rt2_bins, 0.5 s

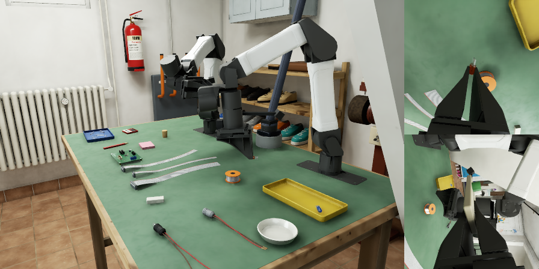R 228 -28 229, -16 98 -15, -10 14 99, 8. L 266 169 66, -5 6 -100, 75 66 0, 9. Camera 870 774 372, -56 -78 -27, -81 59 -3

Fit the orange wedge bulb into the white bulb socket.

0 138 139 132 133 129 121 255 118 149 200 77 92 104 242
